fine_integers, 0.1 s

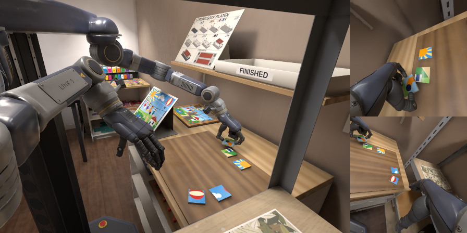R 343 -80 174, 0 0 -100, 100 0 0, 96, tips 15 -12 123, 21 106 124, 4 106 125, -13 107 122, -28 104 102. L 591 305 33, 0 0 -100, -96 29 0, 28, tips 16 -17 107, 16 -77 108, 6 -45 65, -10 -41 58, -22 -41 52. Base. Camera 535 -444 458, -23 89 -39, 97 26 1
34325,-8014,17432,-22196,-22206,23,9600,1495,-1204,12306,2112,10565,12424,394,10633,12532,-1255,10669,12162,-2815,10437,10222,59109,30501,3289,18717,-25189,10,2848,1601,-1724,10710,1640,-7687,10784,639,-4458,6516,-977,-4089,5769,-2161,-4091,5232,0,0,0

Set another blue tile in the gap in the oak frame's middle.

34333,-8042,17433,-22199,-22207,12,9600,1492,-1200,12307,2112,10562,12425,393,10631,12533,-1256,10666,12164,-2815,10434,10224,59838,35481,3292,21837,-22523,14,1329,1600,-2181,10600,1705,-7167,10660,640,-4462,6523,-978,-4234,5721,-2148,-4164,5172,-2,-17,1
